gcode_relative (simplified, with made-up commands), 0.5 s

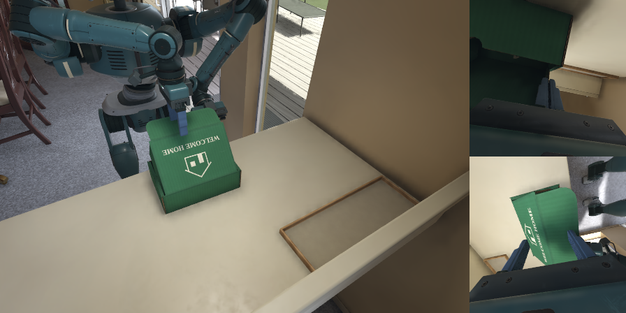R 505 13 216, 7 0 -100, -100 2 -7, 76. L 492 143 110, 91 -2 -41, 2 100 0, 2. Base. Camera 1113 -154 646, -65 37 -66, 47 88 3

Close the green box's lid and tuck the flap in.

T1 G91 G1 X0.4 Y-0.3 Z-40.1 A0.3 B8.8 C-0.3 S67.3
T2 G91 G1 X0.0 Y0.0 Z0.0 A0.0 B0.0 C0.0 S0.0
